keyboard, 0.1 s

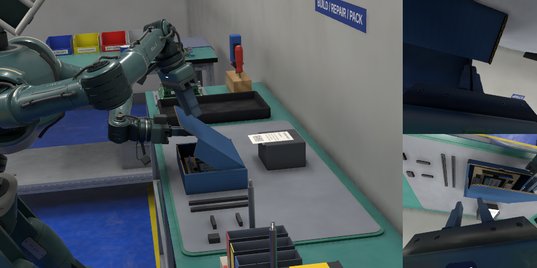R -50 461 1601, 32 95 4, -47 12 87, 34. L -58 583 1815, 98 13 15, -15 3 99, 2. Base. Camera 684, -2 31 95, 100 6 0

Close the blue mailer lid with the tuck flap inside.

R> d1 r1 w4 k1 q4 L> x2
